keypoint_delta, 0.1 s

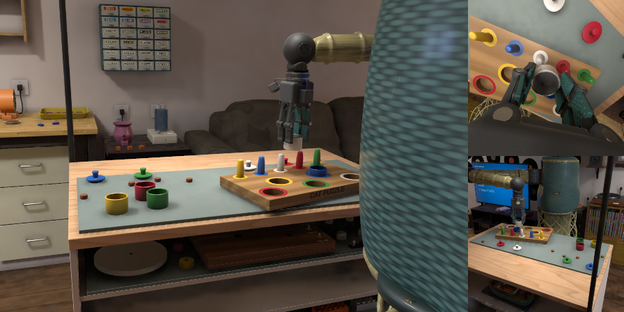R 170 237 1227, -1 100 1, 80 1 60, 47. Camera 380, 1 24 97, 100 -2 0

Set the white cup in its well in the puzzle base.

R549500487510501504495500491
